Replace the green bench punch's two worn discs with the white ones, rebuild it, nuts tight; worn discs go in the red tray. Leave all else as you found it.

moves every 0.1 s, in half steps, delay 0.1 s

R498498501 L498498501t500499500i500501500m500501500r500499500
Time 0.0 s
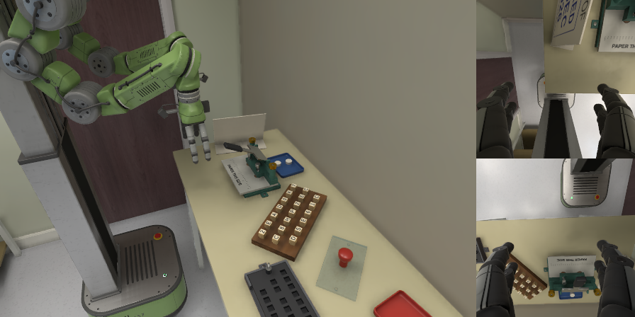C534 R463621449500600500466500594126t518426647i518574647m482574647r482426647e391583449 L446630526500600500534500406126t518574647i518426647m482426647r482574647e371582540

Rt500506500i500494500m500494500r500506500 Lt500494500i500506500m500506500r500494500
Rt500512500i500489500m500489500r500511500 Lt500488500i500512500m500512500r500488500
Rt500511500i500489500m500489500r500511500 Lt500489500i500512500m500512500r500488500
Rt500509499i500490499m500490499r500510499 Lt500491500i500511500m500511500r500489500
Rt500506500i500489500m500489500r500511500 Lt500494500i500511500m500511500r500489500
Rt500505500i500489500m500489500r500511500 Lt500495500i500511500m500511500r500489500
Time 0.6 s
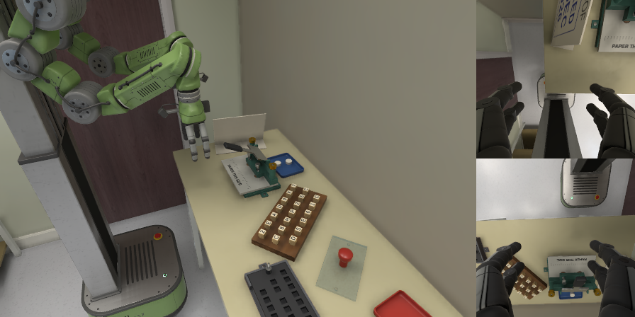C534 R463621449500600500466500594105t518439647i518561647m482561647r482439647e391583449 L446630526500600500534500406105t518561647i518440647m482440647r482560647e372582540

Rt500505500i500488500m500488500r500512500 Lt500495500i500511500m500511500r500489500
Rt500507500i500489500m500489500r500511500 Lt500493500i500511500m500511500r500489500
Rt500508500i500489500m500489500r500511500 Lt500492500i500511500m500511500r500489500
R496498500t500508500i500488500m500488500r500512500 L496498500t500491500i500512500m500512500r500488500
Rt500509500i500488500m500488500r500512500 Lt500491500i500512500m500512500r500488500
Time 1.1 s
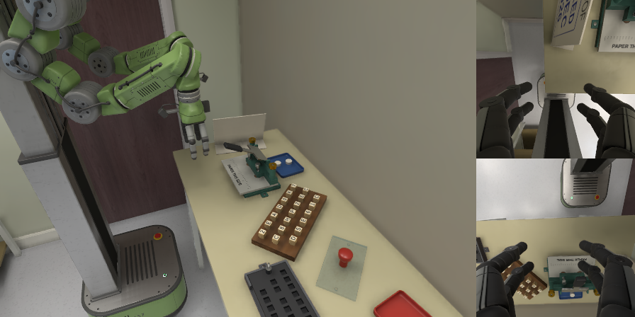C534 R463621449500600500466500594076t518451647i518542647m482542647r482458647e391583449 L446630526500600500534500406075t518549647i518458647m482458647r482542647e371582540

Rt500509500i500488500m500488500r500512500 Lt500491500i500512500m500512500r500488500
Rt500509500i500488500m500488500r500512500 Lt500492500i500512500m500512500r500488500
Rt500511500i500488500m500488500r500512500 Lt500489500i500513500m500513500r500487500
Rt500512500i500494500m500494500r500506500 Lt500488500i500506500m500506500r500494500 B500499500
Rt500512500i500494500m500494500r500506500 Lt500488500i500506500m500506500r500495500 B500492496
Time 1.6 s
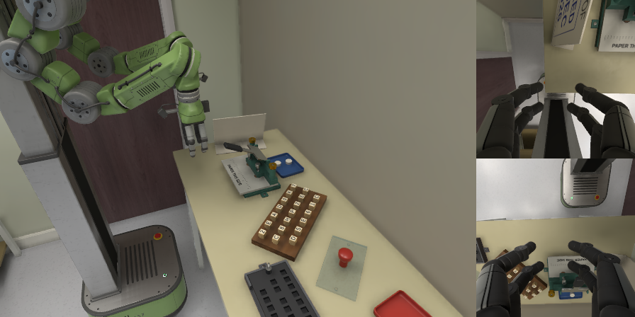C534 R463621449500600500466500594046t518464647i518526647m482526647r482474647e390583449 L445630526500600500534500406046t518536647i518474647m482474647r482526647e371582540

Rt500512500 Lt500491500i500502500m500502500 B500479489
Rt500508498i500485496m500485496r500515496 Lt500491497i500516495m500516495r500484495 B499466482
Rt500502500i500499500m500499500r500501500 Lt500497500i500501500m500501500r500499500 B499457478
Rt500504499i500496499m500496499r500504499 Lt500495499i500505499m500505499r500495499 B499454477
Rt500501501i500506502m500506502r500494502 Lt500499501i500494502m500494502r500506502 B499458479
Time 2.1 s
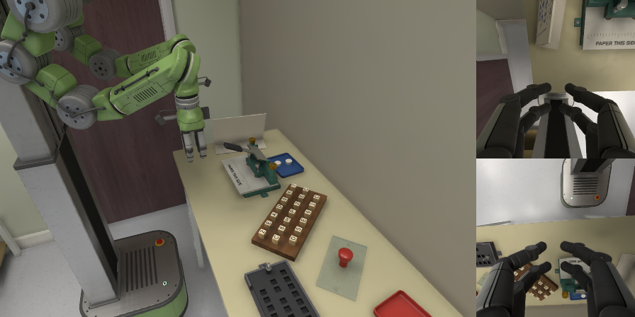C534 R465620429500600500471500596021t518478646i518516646m482516646r482484646e393583430 L452630507500600500528500404020t518521646i518485645m482485645r482515645e380582522

Ri500504501m500504501r500496501 Lr500504501 B499469484
R492494514 B500483492
hold
hold
Li500499500m500499500
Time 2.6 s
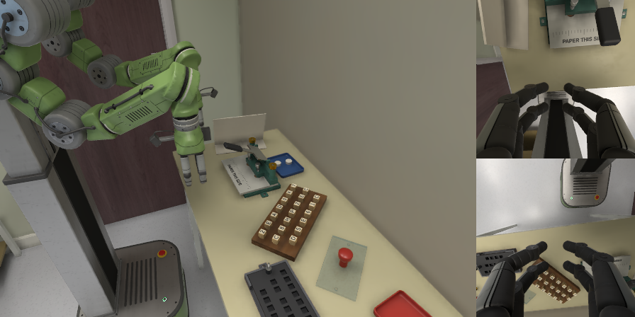C534 R467621412500600501475499597024t518480647i518520647m482520647r482480647e394583420 L456629490500600501525501403023t518520646i518481647m482481647r482519647e383582513

hold
hold
hold
hold
hold
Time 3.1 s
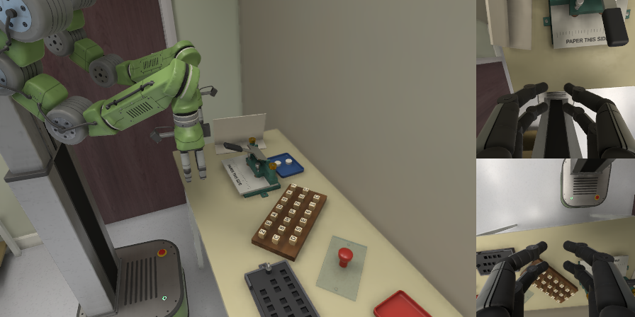C534 R467621413500600500475500597024t518480647i518520647m482520647r482480647e394583421 L456630492500600500525500403024t518520646i518480647m482480647r482520647e384582513

hold
R499496509 L498498507500498500500
R516498520 L514496508500490500500
R537500531e533488498 L534492511500478500500
R563500549e553478499 L557488515500464500500
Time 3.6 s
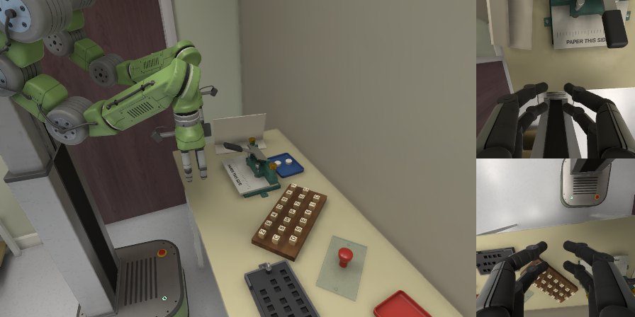C534 R469620416500600500475500597024t518480647i518520647m482520647r482480647e398582421 L458629493500600500530500405024t518520646i518480647m482480647r482520647e387581512

R580498566e572482505 L574486521500454500500
R589498578e588492514 L585484528499446498500e542494497
R593496583e553496510 L590482530499442498500e584486496
R594494585501502497500 L593480531500440500500
R594492585 L593478531502438499500
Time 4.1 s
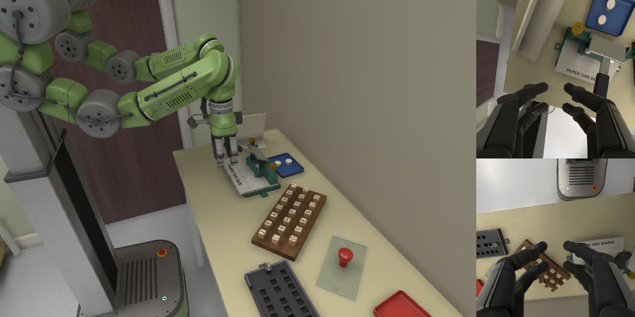C534 R491621435500600500475500597024t518480647i518520647m482520647r482480647e420578425 L480626500499600500570500428024t518520646i518480647m482480647r482520647e408578511

R595492582 L590478530501440497500
R592496581 L590480528501442497500
R590496580501502497500 L577482524499450498500
R584494575 L563484521499458498500
R567494560 L542488516501470497500
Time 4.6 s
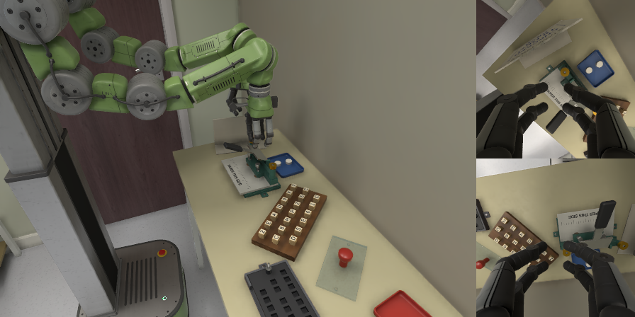C534 R516620456499600499476500597024t518480647i518520647m482520647r482480647e446571436 L503621507499600500596501472024t518520646i518480647m482480647r482520647e429569513

R547494545 L525492510501480497500
R527496526 L512496504499488498500
R514496514 L507494502499492498500
hold
L498498501
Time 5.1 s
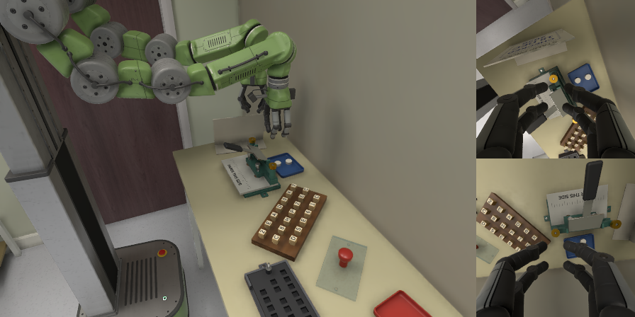C534 R526619465499600500477500597024t518480647i518520647m482520647r482480647e453566440 L510619509500600500599500487024t518520646i518480647m482480647r482520647e433567513

hold
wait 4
L496498500
R497498499
hold
R497498499
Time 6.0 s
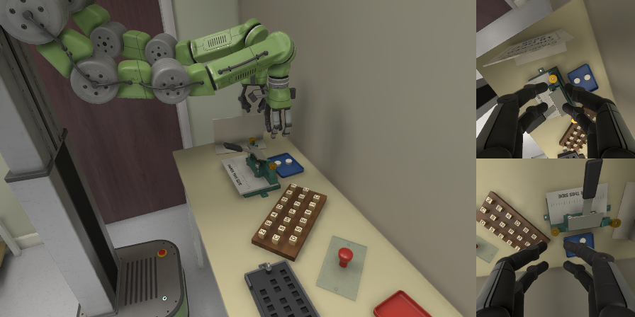C534 R526620465500600500477500597024t518480647i518520647m482520647r482480647e453567440 L510619509500600500599500487024t518520646i518480647m482480647r482520647e433567513

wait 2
R496508500e504514500 L497508499
R496524500e504532500 L497524499
R496540500 L496540500
R498548501e504540500 L498548501e503536501
R498548501e504546500 L498548501e503542501
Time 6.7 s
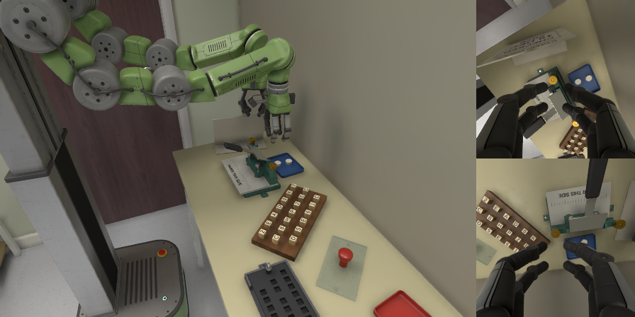C534 R526625465500600500477500597024t518480647i518520647m482520647r482480647e453572440 L510625509500600500599500486024t518520646i518480647m482480647r482520647e433572513

R497544499e504548500 L496544501e503546501
R498526501e505538502 L498528501e504538500
R498512501 L496514501
hold
hold
